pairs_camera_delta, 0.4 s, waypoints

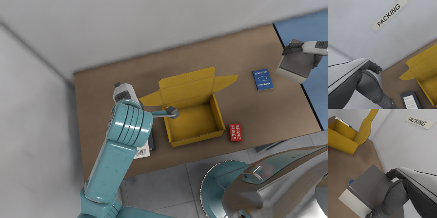R 559 -202 983, -1 26 96, -88 -47 11, 96, tips 15 -10 122, 21 114 119, 4 112 123. L -77 -1 643, 10 32 94, 46 82 -33, 96, tips 15 12 123, 21 -106 124, 4 -106 125. Base. Camera 1096, -10 -32 -94

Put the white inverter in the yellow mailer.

R: position x=-5 y=-1 z=-1 rotation rx=+0.0 ry=+0.3 rz=-0.1 grip=-2 thumb thumb_x=-1 thumb_y=+25 thumb_z=+2 index index_x=-1 index_y=-25 index_z=+6 middle middle_x=+0 middle_y=-17 middle_z=+2 | L: position x=-5 y=+0 z=+3 rotation rx=+0.0 ry=+0.3 rz=-0.1 | base forward=+2 left=+2 turn_left=+0.1
